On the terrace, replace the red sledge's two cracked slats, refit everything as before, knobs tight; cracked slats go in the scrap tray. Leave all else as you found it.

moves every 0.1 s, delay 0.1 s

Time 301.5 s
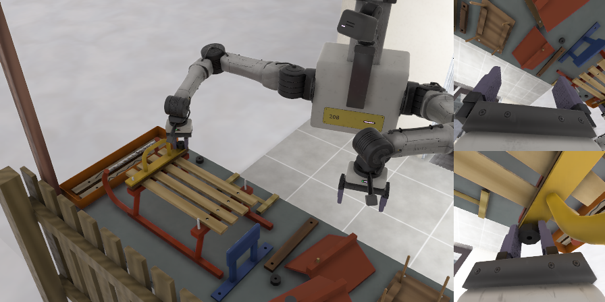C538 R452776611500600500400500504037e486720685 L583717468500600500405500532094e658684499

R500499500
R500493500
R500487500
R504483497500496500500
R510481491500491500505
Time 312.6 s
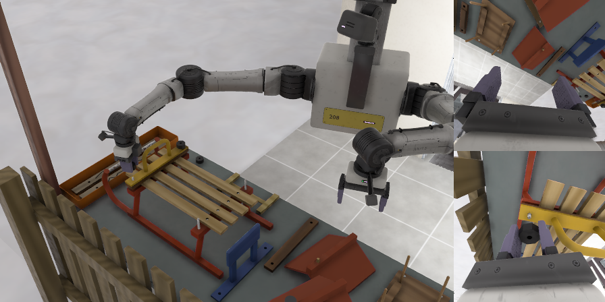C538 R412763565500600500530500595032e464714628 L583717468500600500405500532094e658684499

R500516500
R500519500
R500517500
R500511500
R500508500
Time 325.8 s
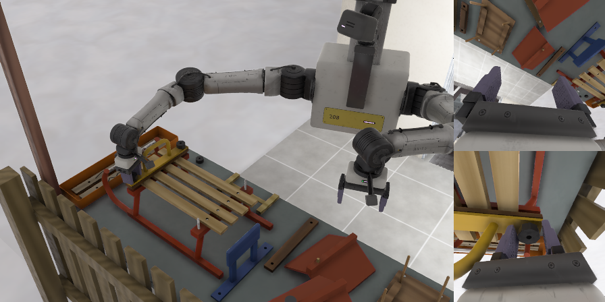C538 R412775565500600499468499405044e464717627 L583717468500600500405500532094e658684499

R500500500500442501500
R500500500500441501500
R500500500500441500500e499497500
R500500500500442500500
R500499500500442500500
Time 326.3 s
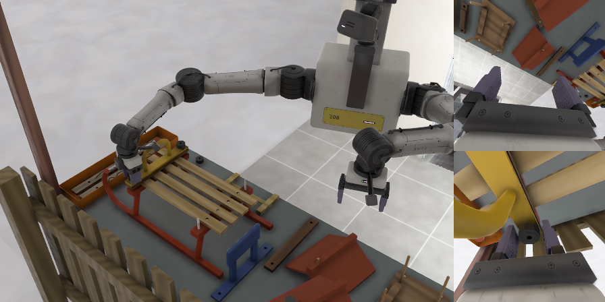C538 R412775565500600499567500426044e464717627 L583717468500600500405500532094e658684499

R500500500501442501500
R500500500500442501500
R500500500500442500500
R500500501500441500500
R500500500500441500500
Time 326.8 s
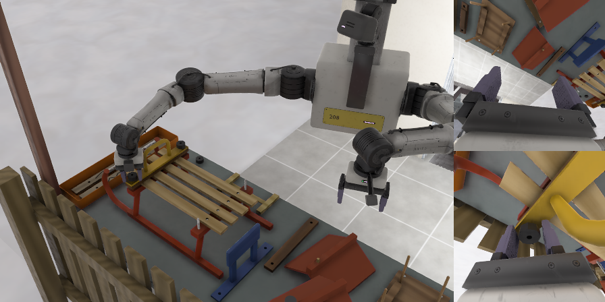C538 R412775565500600499598500522044e464717627 L583717468500600500405500532094e658684499

R500500500500442501500
R500500500500442501500e500497499 Le500500500
R500501500501442500500
R499500500501442500500
R500500500500442500500
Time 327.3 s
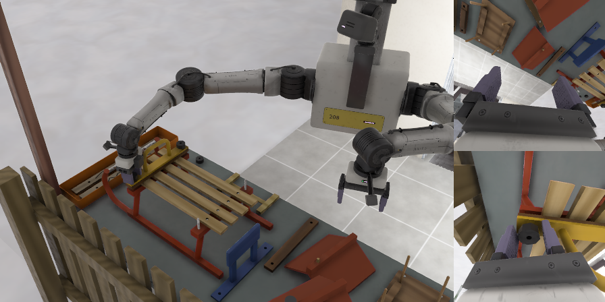C538 R412775565500600499529501596044e464717627 L583717469500600500405500532094e658684499

R500500500500445500500
R500500500500465500500
hold
R500500500500498500500
R500500500
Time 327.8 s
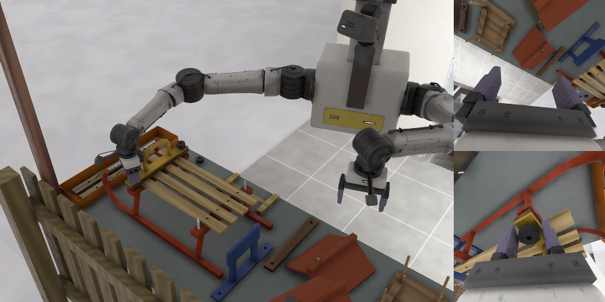C538 R412775565500600499457501590044e464717627 L583717468500600500405500532094e658684499

hold
R500500500500500500479
hold
R500500500
hold
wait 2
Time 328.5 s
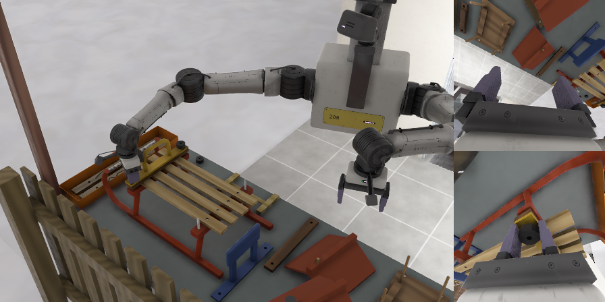C538 R412775565500600500457500590033e464717627 L583717468500600500405500532094e658684499

R500500500500504500500
R500500500500524500500
R500500500500545500500
R500500500500556500500
R500500500500558500500
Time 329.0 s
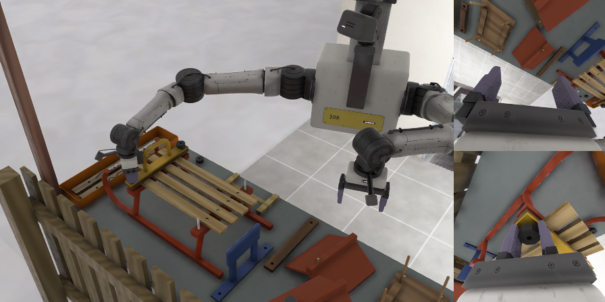C538 R412775565500600500488500599032e464718627 L583717468500600500405500532094e658684499

R500500500500558500500e499497500
R500500500500558500500
R500500500499558500500
R500500500499558500500
R500500499499559500500
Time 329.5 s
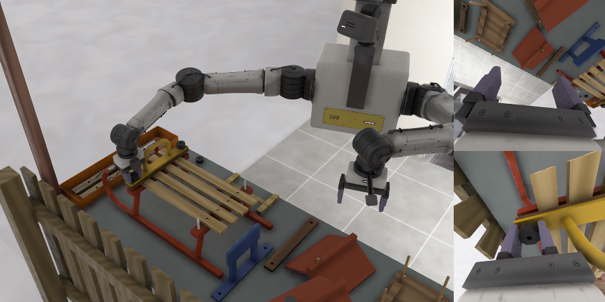C538 R412775565500600500580500559032e464717627 L583717469500600500405500532094e658684499

R500500499499558500500
R500500499499558500500
R500500499499558500500e499497500
R499500499499559500500
R499500499499558500500
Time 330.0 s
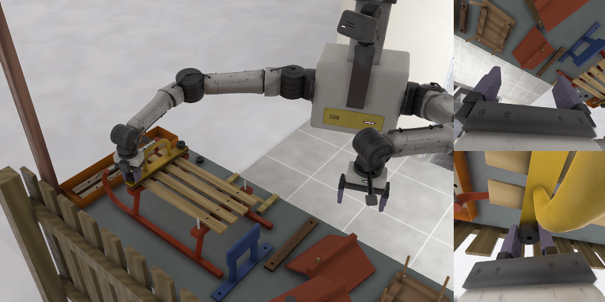C538 R412775565500600500591500459032e464717627 L583717469500600500405500532094e658684499

R499500499499558500500
R499500499499559500500
R499500500499559500500
R499500500499558500500
R499500500499558500500
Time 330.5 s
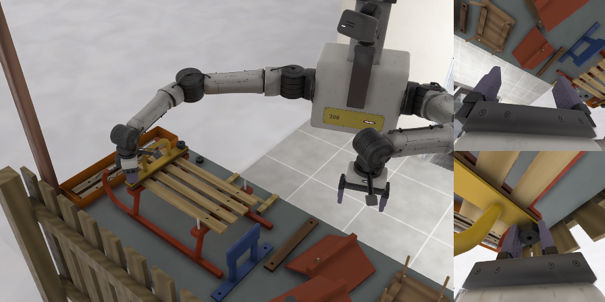C538 R412776565500600500509500400032e464717627 L584717469500600500405500532094e658684499

R499500500499558500500e499497501
R499500500499558500500
R499500500499558500500
R499500500499559500500
R499500500499559501500
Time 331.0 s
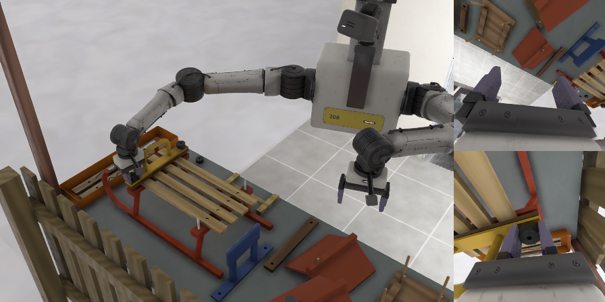C538 R412776565500600500418500443032e464717627 L584717468500600500405500532094e658684499

R499500500499558501500
R499500500499554501500
R500500500500535501500
hold
R500500500500502501500
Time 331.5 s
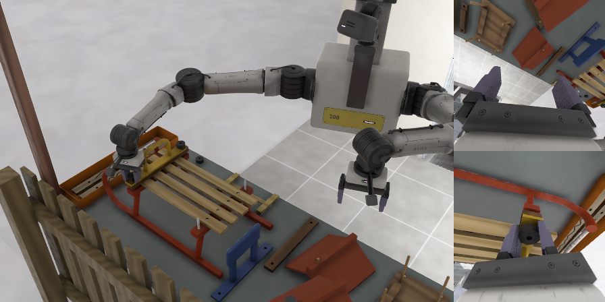C538 R412776565500600500405500532032e464717627 L583717468500600500405500532094e658684499

hold
R500500500500500501512
hold
hold
hold
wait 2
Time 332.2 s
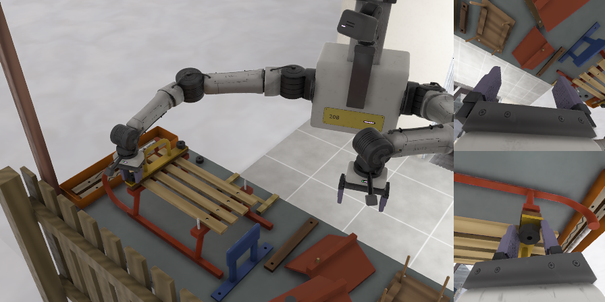C538 R412776565500600500406500534044e464717627 L583717468500600500405500532094e658684499

R499500500500496500500
R499500500500476500500
R500500500500455500500e499496501
R501500500500444500500
R500499500500441500500
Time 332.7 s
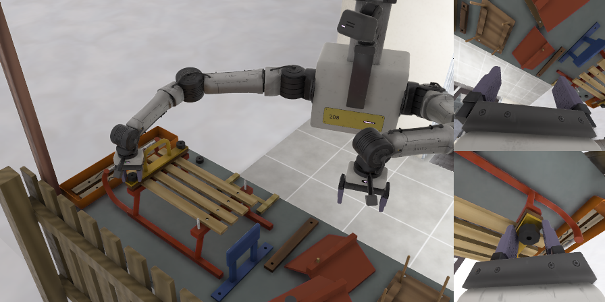C538 R412776565500600500400500491044e464717627 L584717468500600500405500532094e658684499

R500500500500440501500
R500500500500441501500
R500500500500442500500
R500500500500441500500
R500500500500441500500
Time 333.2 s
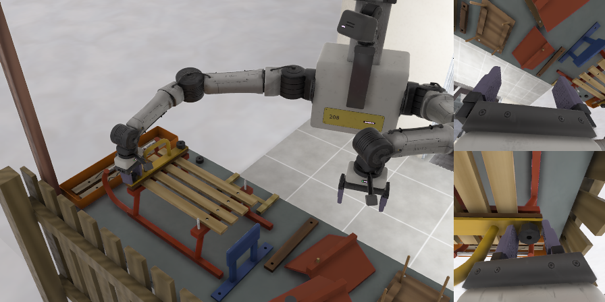C538 R412775565500600499460499408044e464717627 L583717469500600500405500532094e658684499

R500500500500441501500
R500500500500441501500e499498500
R500500500500441501500
R500500500500441500500
R500500500501441500500
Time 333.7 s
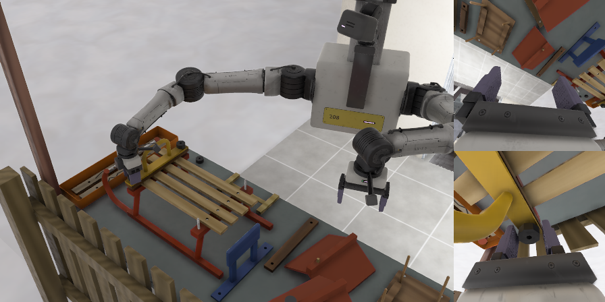C538 R412775565500600499562500421044e464717627 L583717468500600500405500532094e658684499

R500500500501441500500
R500500500500441501500
R500500500500441500500
R500500500500441500500e499497500
R500500500500441500500
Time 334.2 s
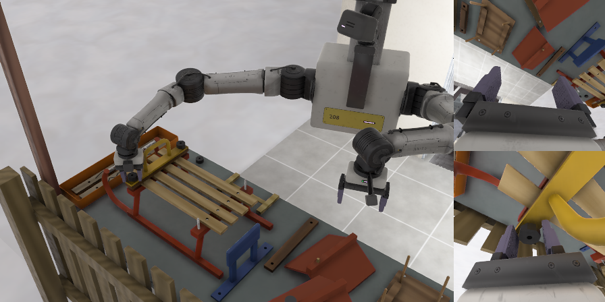C538 R412776565500600500599500517044e464718627 L583717469500600500405500532094e658684499

R500500500500441500500
R500500500500442500500
R500500500500445500479
R500500500500465501500
R500500500500487500500
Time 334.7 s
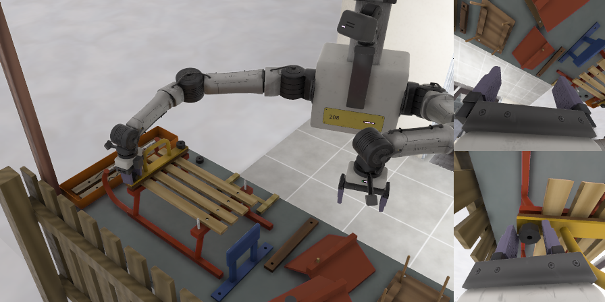C538 R412776565500600499538501593044e464717627 L583717468500600500405500532094e658684499

R500500500500498500500
hold
hold
R499500500500504500500
R499500500500523500500
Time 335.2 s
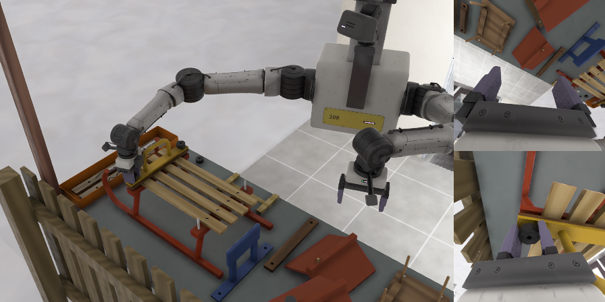C538 R412776565500600499534501594032e464717627 L583717469500600500405500532094e658684499

R499500500500545500500
R500500500500556500500
R500500500500558500500
R500500500500557500500e499496500
R500500500500558500500
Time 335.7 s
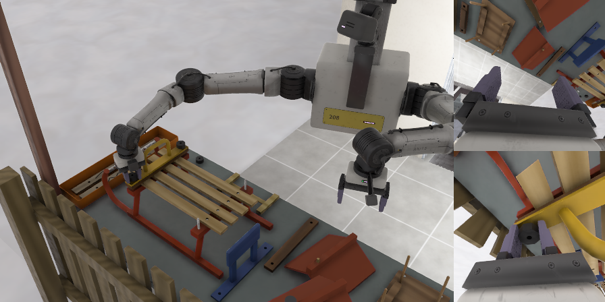C538 R412776565500600500593501538032e464718627 L583717468500600500405500532094e658684499

R500500500499558500500
R500500500499557500500
R500500500499558499500
R500500500499558500500
R500500500499558500500
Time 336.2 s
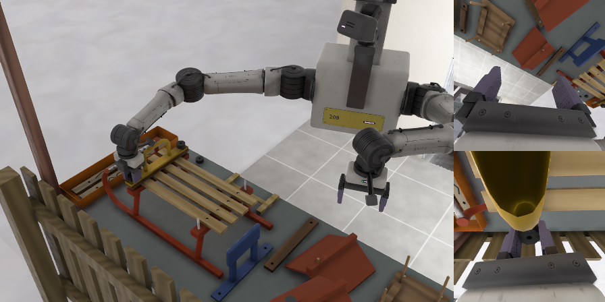C538 R412776565500600500579500438032e464717627 L583717468500600500405500532094e658684499

R500500500499557500500
R500500500499557500500
R500500500499558500500e499497501
R500500500499558500500
R500500500499557500500
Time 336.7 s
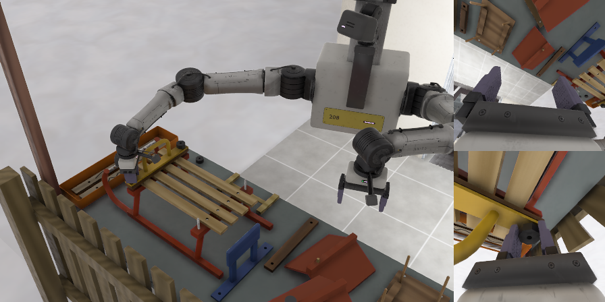C538 R412776565500600500486500401032e464717627 L583717468500600500405500532094e658684499

R500500500499558500500
R500500500499555500500
R500500500499535500500
R500500500499514501500
hold
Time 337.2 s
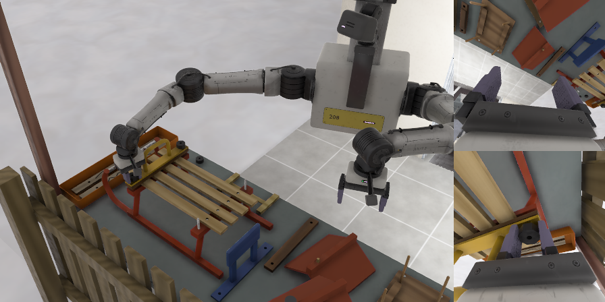C538 R412776565500600500419500442032e464717627 L583717468500600500405500532094e658684499

hold
R500500500499501500512
hold
hold
hold
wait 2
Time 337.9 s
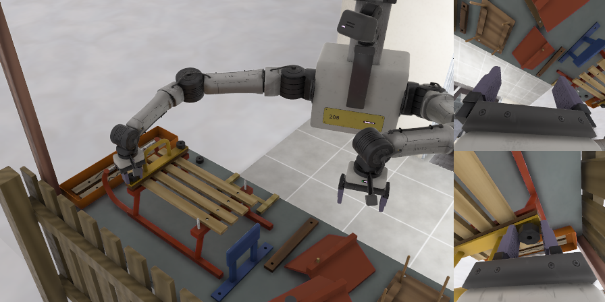C538 R412776565500600500418500443044e464717627 L583717468500600500405500532094e658684499

R500499499
R500494500
R500486500
R499473500500497501500
R499462501500493501500
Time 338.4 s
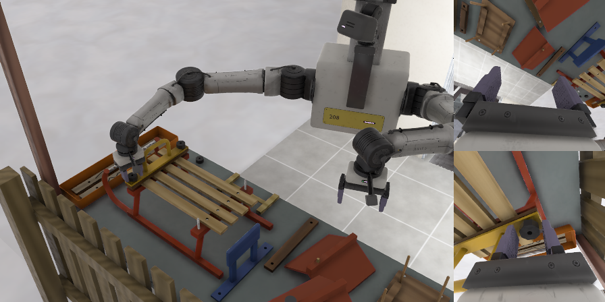C538 R412772565500600499418500443044e464716628 L584717468500600500405500532094e658684499

R501456505500488500500
R505455511500484500500
R514463520501483500500
R522472528501484500500
R528481536500485499500
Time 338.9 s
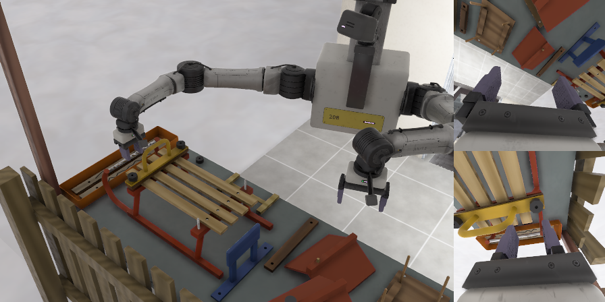C538 R416751571499600500435499424044e465713635 L583717468500600500405500532094e658684499

R532487540500485499500
R534491541500485500500
R535494540500485500500e515514546 Le500501500
R536497540500485499500
R536502540500484499500
